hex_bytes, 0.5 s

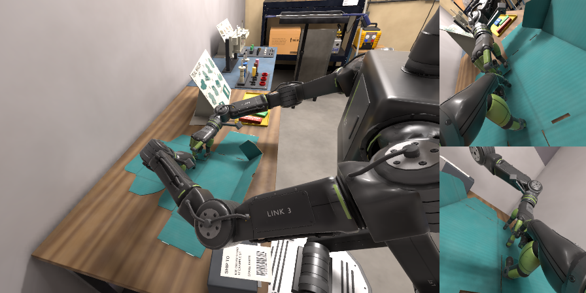R -108 563 612, -31 83 -47, -46 -56 -69, 30, tips 16 15 107, 16 77 108, 6 44 74, -10 40 66, -21 39 60. L -154 577 535, -1 100 -1, -40 -1 -91, 58, tips 15 1 124, 14 -99 124, 6 -44 74, -10 -40 66, -22 -39 60. Base. Camera 592, -3 63 77, 100 5 0

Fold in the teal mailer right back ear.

78D6E451485C809807B4A80480E7FD8008008008008008008008008008008008008047FD7E27FC7F580785B7FB7E87FB80F85081C8008008008008008008008008008017FE7FD
